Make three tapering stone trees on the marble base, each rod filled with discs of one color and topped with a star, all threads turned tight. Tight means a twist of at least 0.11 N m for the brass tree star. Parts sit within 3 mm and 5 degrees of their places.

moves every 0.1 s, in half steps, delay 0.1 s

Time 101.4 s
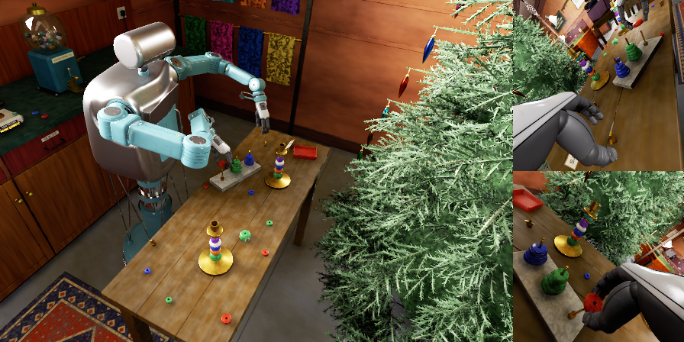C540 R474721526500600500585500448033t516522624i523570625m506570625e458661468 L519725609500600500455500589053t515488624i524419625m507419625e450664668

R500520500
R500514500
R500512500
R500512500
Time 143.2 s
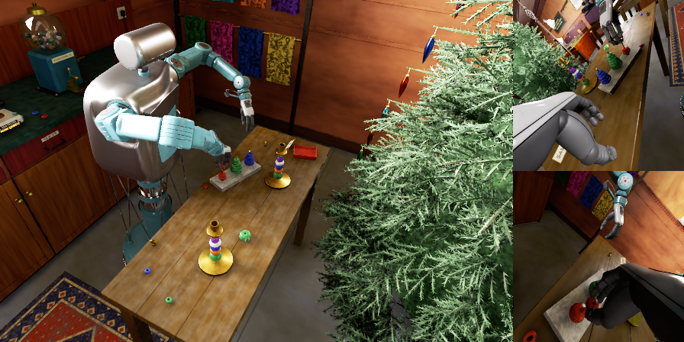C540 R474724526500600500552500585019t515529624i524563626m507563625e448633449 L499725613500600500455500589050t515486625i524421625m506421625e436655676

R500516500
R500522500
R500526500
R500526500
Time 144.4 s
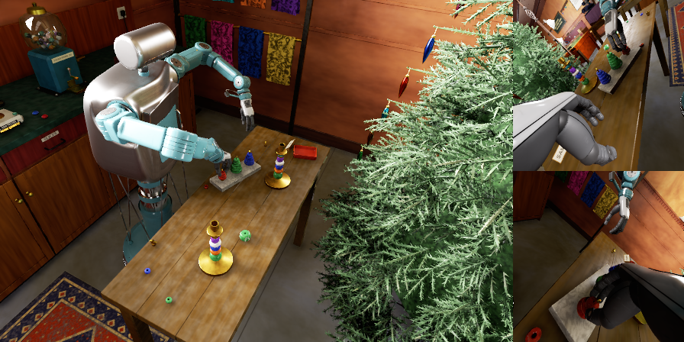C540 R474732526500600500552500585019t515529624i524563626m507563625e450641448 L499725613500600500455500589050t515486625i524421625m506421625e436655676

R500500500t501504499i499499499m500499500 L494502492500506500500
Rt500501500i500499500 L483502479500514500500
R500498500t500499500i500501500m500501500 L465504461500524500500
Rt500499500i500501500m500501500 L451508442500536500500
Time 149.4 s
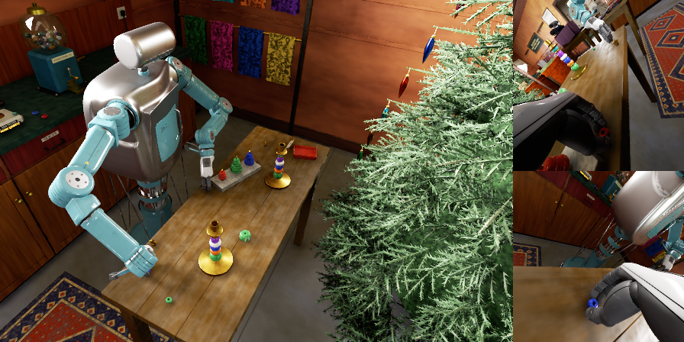C540 R419746408500600500476500597015t515531625i524561626m507562625e381656412 L457747518500600500477500597017t515469624i524436625m506437625e465702613

Rt500508498i499495499m499496499 L500504500t500497500i500503500m500503500
Lt500495499i500504499m500503499
Ri499496499 Lt501495498
Rt501507498 Lt501494498i500503499m500503499
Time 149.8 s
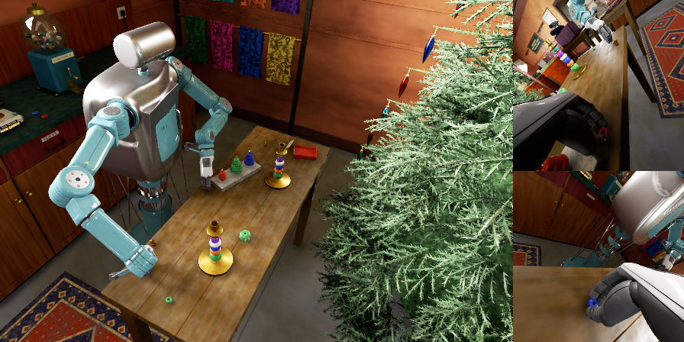C540 R419747408500600500476500597012t515533624i524559626m506560625e381656412 L457747518500600500477500597012t515467624i524439625m506440625e465702613

hold
L502502499
Li499502500
hold
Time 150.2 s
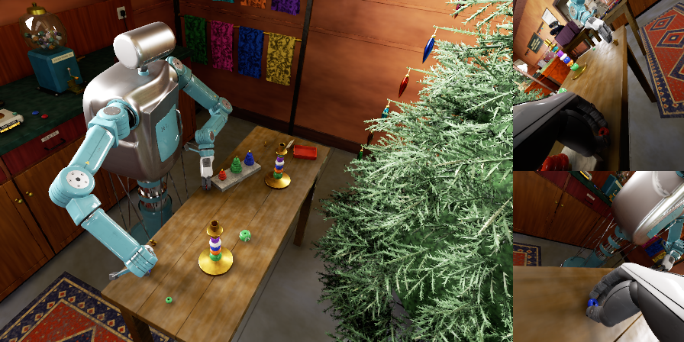C540 R419747408500600500476500597011t515533624i524559626m506560625e381656412 L457747518500600500477500597011t515467624i524440625m506440625e465702613

hold
R502490499 L500490500
R503474501 L503474501
R513454518 L511446504
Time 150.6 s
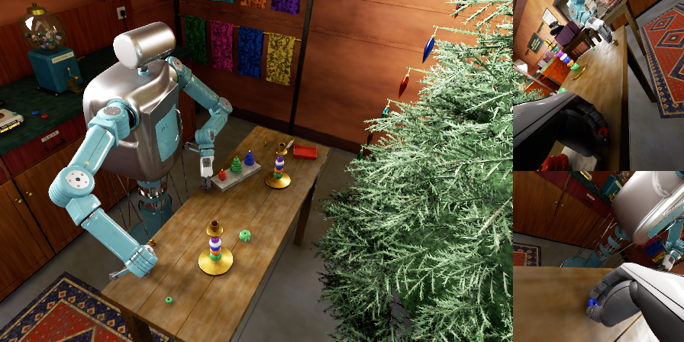C540 R420745408500600500476500597011t515533624i524559626m506560625e380655412 L457745518500600500477500597011t515467624i524440625m506440625e466701613

R527444540500502500500 L523424511
R541454560500504500500 L546410522
R548474570500504500500 L567408532
R542488557502504499500 L567416532
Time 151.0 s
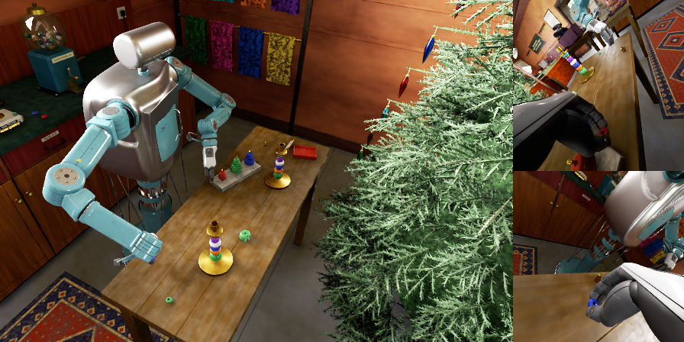C540 R426736417500600499478501598011t515533624i524559626m506560625e377654412 L464729521500600500477500597011t515467624i524440625m506440625e473692616

R525494537 L558430527
R511496517 L537460517
L521486510
L509500505e504490504
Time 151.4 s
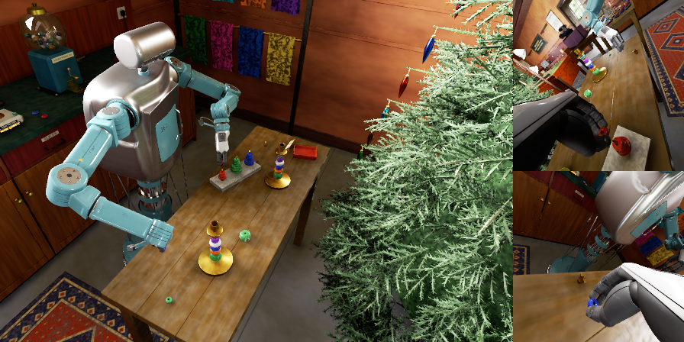C540 R431734424500600500479500598011t515533624i524559626m506560625e378654412 L474717526500600500477500597011t515467624i524440625m506440625e476685620

hold
hold
hold
hold
L498512501
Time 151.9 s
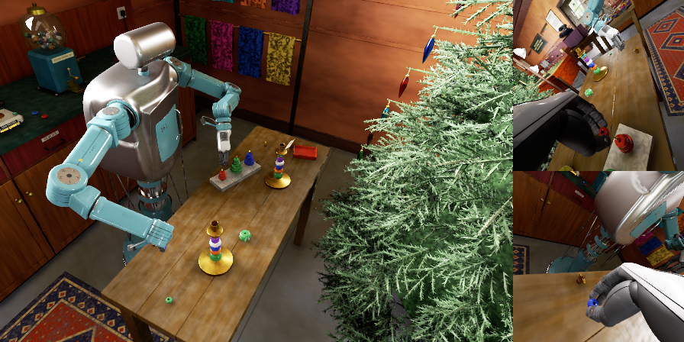C540 R431734424500600500479500598011t515533624i524559626m506560625e378654412 L475717526500600500477500597011t515467624i524440625m506440625e476684621

L496524502
L496530502
L498530501
Rt500506499i499495499m500497499 L500522500
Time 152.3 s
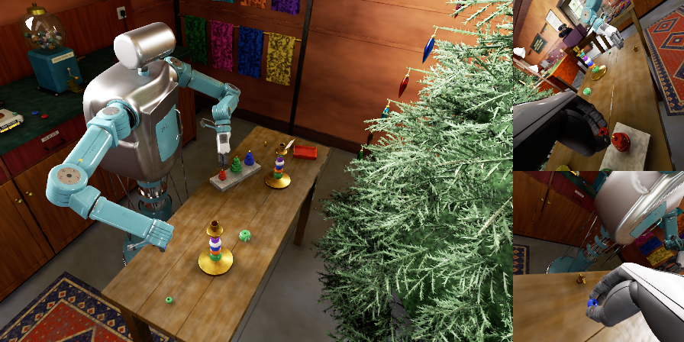C540 R431734424500600500479500598011t515533624i524559626m506560625e378654412 L474722527500600500477500597011t515467624i524440625m506440625e475687622

L500514500
L500512500
Rt500506498i500497498m500498499 L500514500
Rt500504499i500498499m500499500 L500510500
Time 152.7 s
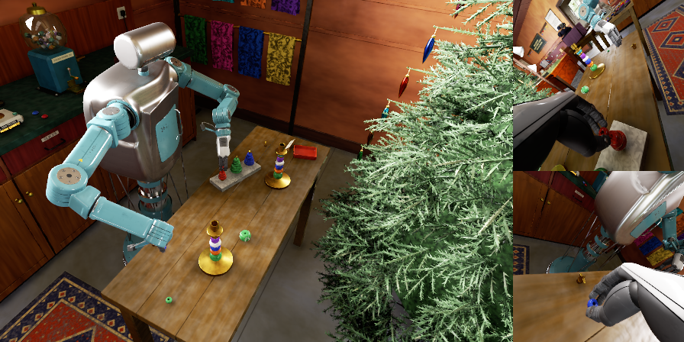C540 R431734424500600500479500598011t515533625i524559626m506559625e378654412 L474725527500600500477500597011t515467624i524440625m506440625e474688622

Rt500503499
hold
Rt501504499
Rt501504499
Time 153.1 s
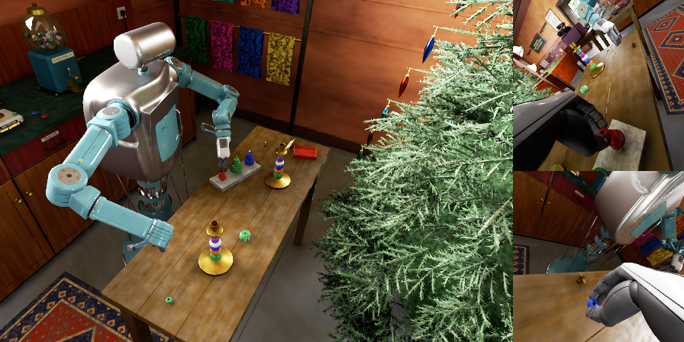C540 R431734424500600500479500598012t514532625i524559626m506560625e378654412 L474726527500600500477500597011t515467624i524440625m506440625e474688622

L500506500
L500512500
L500514500
L500514500
